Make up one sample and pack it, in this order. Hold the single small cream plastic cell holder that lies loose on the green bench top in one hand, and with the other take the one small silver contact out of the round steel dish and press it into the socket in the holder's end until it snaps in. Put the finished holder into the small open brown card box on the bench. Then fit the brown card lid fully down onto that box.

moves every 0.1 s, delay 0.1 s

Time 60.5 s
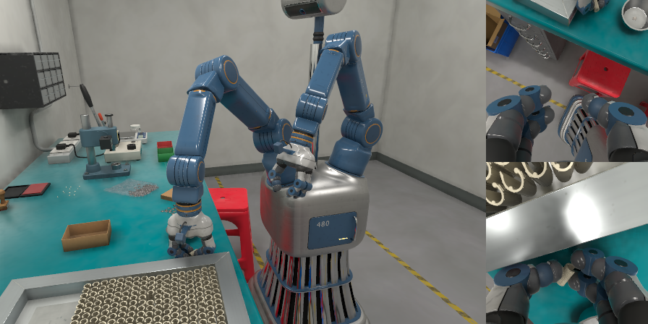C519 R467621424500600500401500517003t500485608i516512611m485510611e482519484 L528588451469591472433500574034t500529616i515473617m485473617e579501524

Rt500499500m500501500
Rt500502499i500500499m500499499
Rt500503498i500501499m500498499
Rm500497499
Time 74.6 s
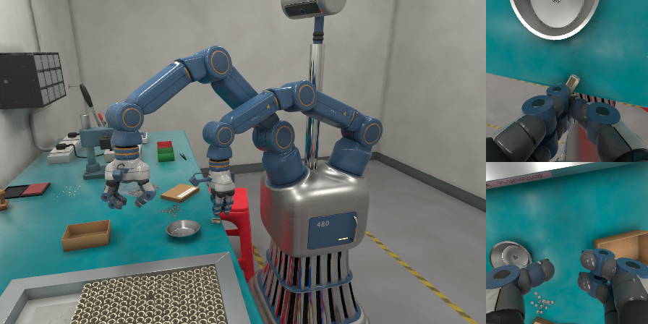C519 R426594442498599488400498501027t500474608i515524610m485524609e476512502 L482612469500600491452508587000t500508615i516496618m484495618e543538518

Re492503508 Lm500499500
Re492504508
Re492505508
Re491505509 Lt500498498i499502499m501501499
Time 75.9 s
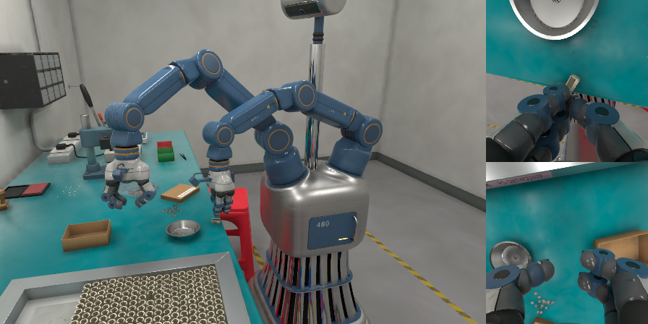C519 R426594442498599488400498501027t500474608i515524610m485524609e469516509 L482612469500600491452508587000t500508616i516494618m484496618e543538518

Lt500516500i500487498m501482500
Lt500513500i500485499m500484500
Lm500487500
Li500492500m500492500
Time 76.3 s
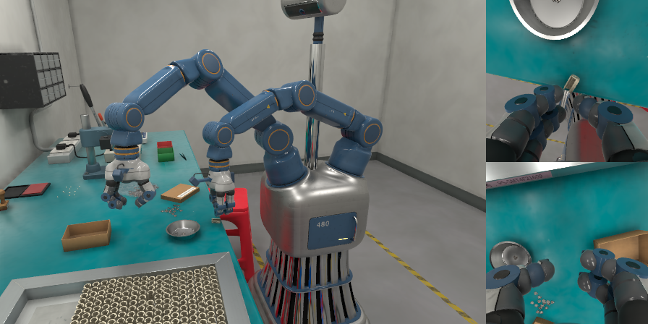C519 R426594442498599488400498501027t500474608i515524610m485524609e469516509 L482612469500600491452508587016t500521616i515483617m485483618e543538518

Lt500502500
hold
hold
hold
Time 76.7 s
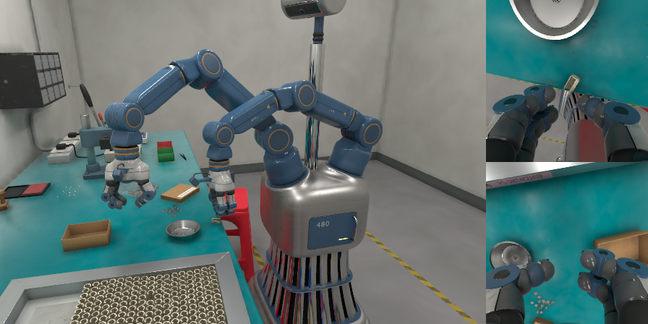C519 R426594442498599488400498501027t500474608i515524610m485524609e469516509 L482612469500600491452508587024t500524616i515477617m485478618e543538518

hold
L500505500
L500510500500501500500
L500512500500502500500
L500511500
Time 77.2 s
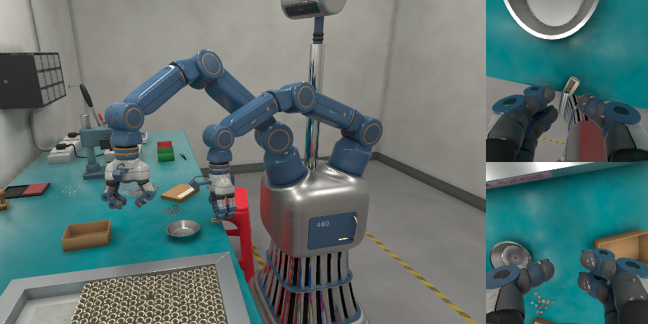C519 R426594442498599488400498501027t500474608i515524610m485524609e469516509 L482615469500600491453508588024t500524616i515477617m485478618e543539518

L500509500
L500507500500501500500
L500505500
L500504500
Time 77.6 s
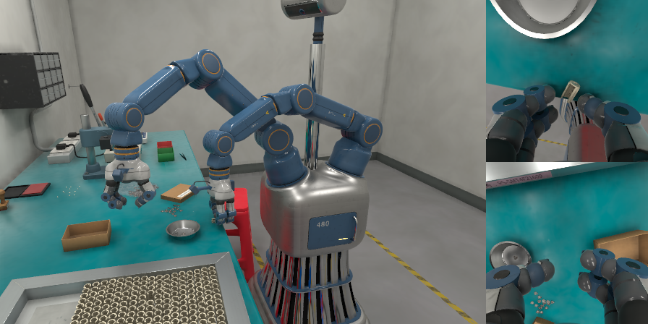C519 R426594442498599488400498501027t500474608i515524610m485524609e469516509 L482618469500600491454508589024t500524616i515477617m485478618e542540517

L501504499
L501504499
Lt500502501
hold
L501504499500500500500
L501503499505500500500
L501502499509500499500t500502501
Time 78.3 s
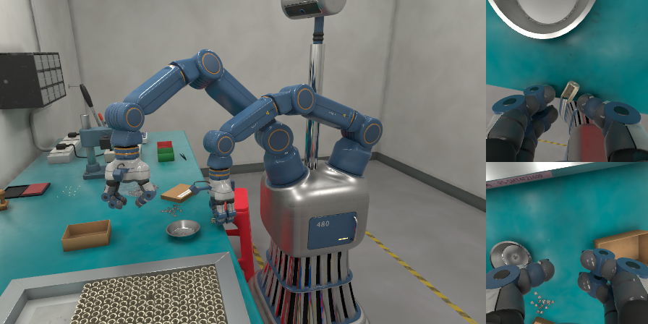C519 R426594442498599488400498501027t500474608i515524610m485524609e469516509 L482618469499600491455507589024t500524615i515477617m485478618e542540517

L501502499506500499500
Lt500502501
hold
hold
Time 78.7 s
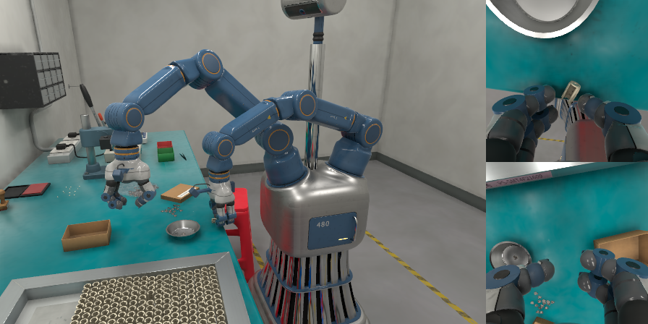C519 R426594442498599488400498501027t500474608i515524610m485524609e469516509 L482619469500600500454500589025t500524616i515477617m485478618e543544513

Lt500498500i500503500m500504499
Lt500495500i500505500m500506500
Lt500495500
Lt500494500i500505500m500505500
L501501499t500494500i500505500m500506500
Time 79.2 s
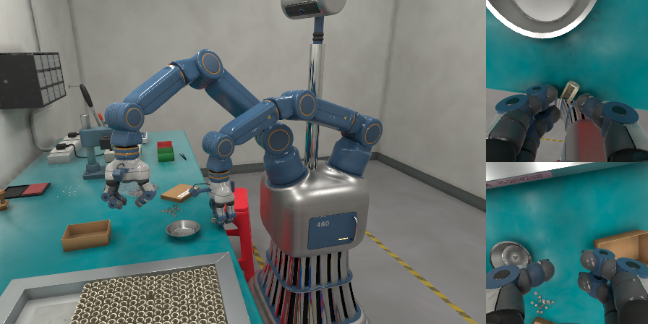C519 R426594442498599488400498501027t500474608i515524610m485524609e469516509 L482618469500600500455500589018t500522616i515481618m485482618e543544513

Lt500493499i500505500m500507502
Lt500493499i500506501m500507502
Lt500493499i500507502m500508500
Lt500494499i500508501m500507498
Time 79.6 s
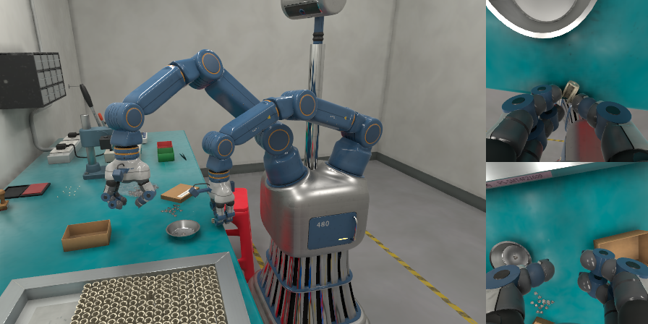C519 R426594442498599488400498501027t500474608i515524610m485524609e469516509 L482618469500600500455500589006t500516616i515486619m485487621e543544513

Lt500498498i500503498m500503498
Lt500497497i500503496m500503498
Lm500501499
Lt500496498i499505499m500502500
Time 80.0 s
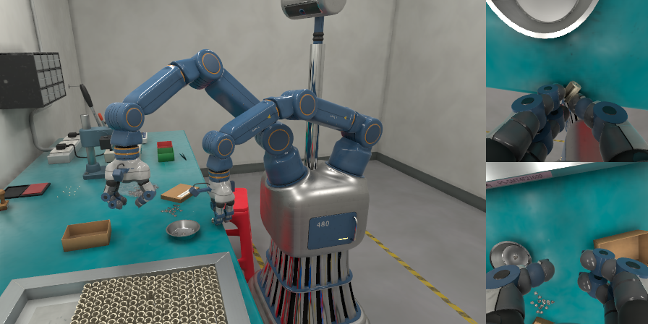C519 R426594442498599488400498501027t500474608i515524610m485524609e469516509 L482618469500600499455500589000t500513615i516489618m485493618e543544513

Lt500497499
Lt500498500
hold
L501503501t500498499i499503499
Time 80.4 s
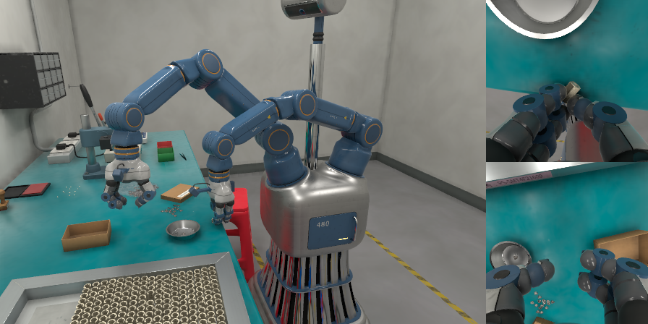C519 R426594442498599488400498501027t500474608i515524610m485524609e469516509 L482618469500600499455500589000t500511615i516491619m485494619e543544513

L501504501
L500505501
L500506501t500497499i499504498m500502499
Li500504499
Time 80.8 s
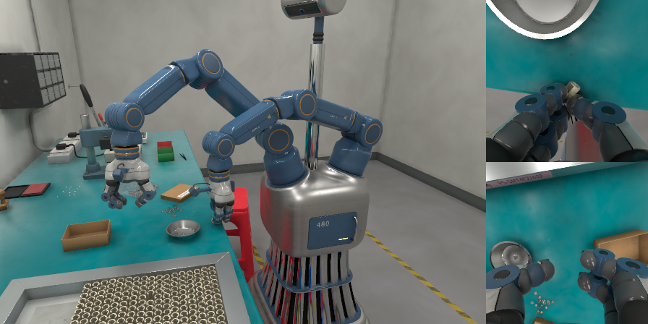C519 R426594442498599488400498501027t500474608i515524610m485524609e469516509 L482618469499600499454501589000t500511614i516491620m485494619e543544513

L501506501t500498500m500501500
hold
Li499503499
hold
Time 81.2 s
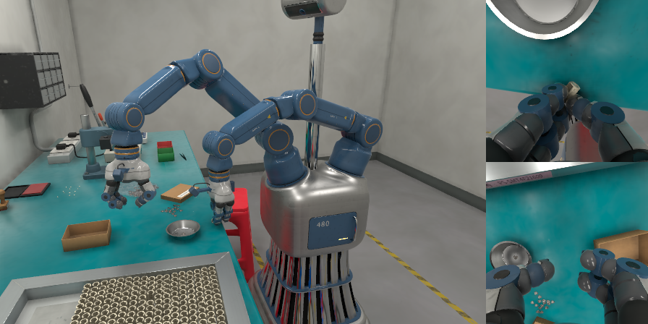C519 R426594442498599488400498501027t500474608i515524610m485524609e469516509 L482618469499600499454501589000t500510615i516492620m485496618e543544513

L501506501501500499500
hold
Lt500498499
Lt500497499i499503499
hold
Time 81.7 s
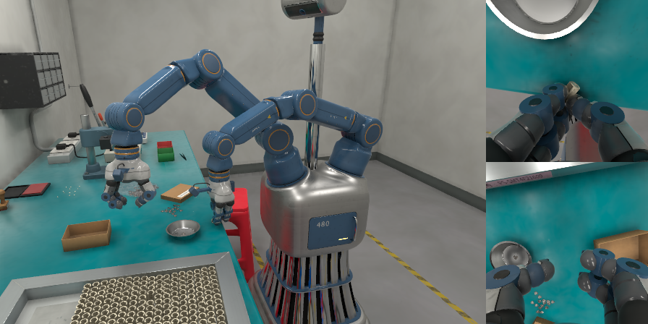C519 R426594442498599488400498501027t500474608i515524610m485524609e469516509 L482618469499600499454500589000t500510615i516492620m485496618e543544513

hold
L501503500t500499499i499502499
L501501500t500501500i500501500
Li500499499
